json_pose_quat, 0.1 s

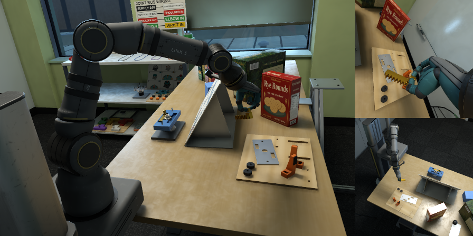R 386 -388 223, 3 0 -100, 61 -79 2, 0, tips 15 29 90, 16 45 92, 5 38 53. Base. Camera -435 -441 586, 86 30 -41, 29 -95 -9
{"arm": {"position": [0.386, -0.388, 0.223], "rotation": [0.004, 0.947, 0.322, 0.013], "gripper": 0.000, "thumb": [0.015, 0.029, 0.090], "index": [0.016, 0.045, 0.092], "middle": [0.005, 0.038, 0.053]}, "base": [0.000, 0.000, 0.000]}

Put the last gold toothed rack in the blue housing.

{"arm": {"position": [0.406, -0.338, 0.295], "rotation": [0.000, 0.961, 0.276, 0.022], "thumb": [0.017, 0.040, 0.084], "index": [0.018, 0.034, 0.085]}}
